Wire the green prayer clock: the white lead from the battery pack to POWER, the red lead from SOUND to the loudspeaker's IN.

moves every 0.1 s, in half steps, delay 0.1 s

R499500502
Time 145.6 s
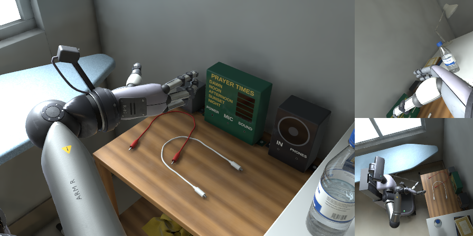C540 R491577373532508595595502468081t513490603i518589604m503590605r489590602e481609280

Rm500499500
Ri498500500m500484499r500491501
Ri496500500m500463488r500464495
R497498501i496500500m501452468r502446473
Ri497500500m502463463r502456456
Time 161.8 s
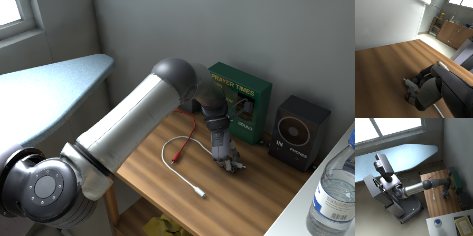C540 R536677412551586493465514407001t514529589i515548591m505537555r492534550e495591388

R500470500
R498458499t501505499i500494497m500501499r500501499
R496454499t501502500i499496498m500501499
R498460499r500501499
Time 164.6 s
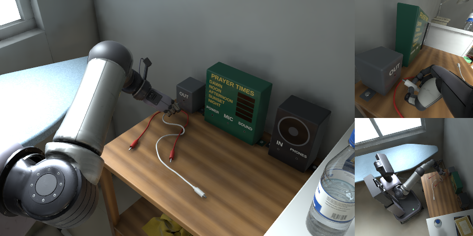C540 R494669468540581542572500431002t514528590i515548591m505538553r492536547e462592406

Rt501504499i501495497
Rt501502500i501496498
Rt501503499
hold
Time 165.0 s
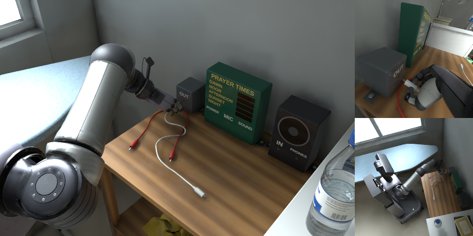C540 R495670469540581542572500431003t514527591i516548591m505538553r492536547e463593406

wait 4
R499498497
hold
hold
hold
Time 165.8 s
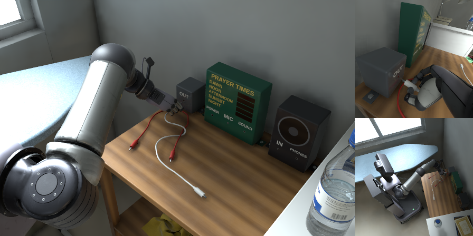C540 R495670469540581542572500431003t514527591i516548591m505538553r492536547e463593406

R504494501496500505500
R507490503490500509500
R509490506490500509500
R509494506491500507500
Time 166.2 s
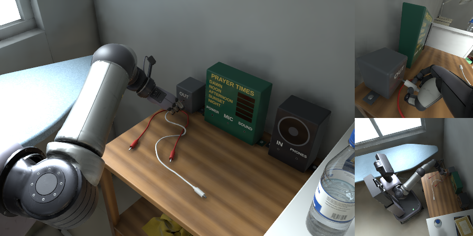C540 R496669470538583540572500431003t514527591i516548591m505538553r492536547e464593406

R508496507
R508496507
R508496507
R507494505
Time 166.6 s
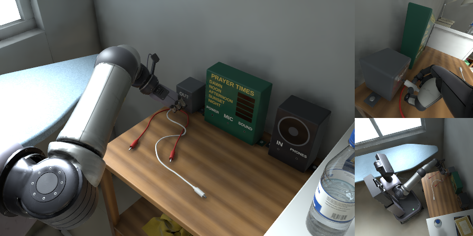C540 R498669471536586537572500431003t514527591i516548591m505538553r492536547e465594406

R506494502
R506494502
Rt502505498i501496497
Rt502506498i501495497
